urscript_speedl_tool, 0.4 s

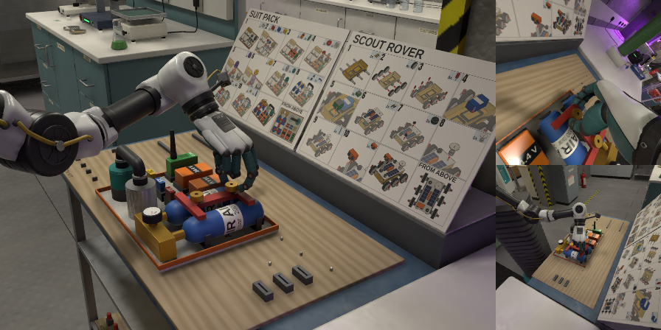R -27 453 918, 0 100 0, 82 0 -57, 31, tips 15 24 125, 24 69 125, 7 70 125, -10 40 66, -22 40 59. Base. Camera 535, 0 42 91, 100 0 0

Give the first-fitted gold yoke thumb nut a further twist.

speedl(in_tool([-0.001, 0.000, -0.046, 0.00, 0.00, 0.00]), a=5)
rq_move(175)
set_thumb([0.000, 0.000, 0.000])
set_index([0.000, 0.000, 0.000])
set_middle([0.000, 0.000, 0.000])
set_ring([0.000, 0.000, 0.000])
set_little([0.000, 0.000, 0.000])
set_base([0.000, 0.000, 0.000])
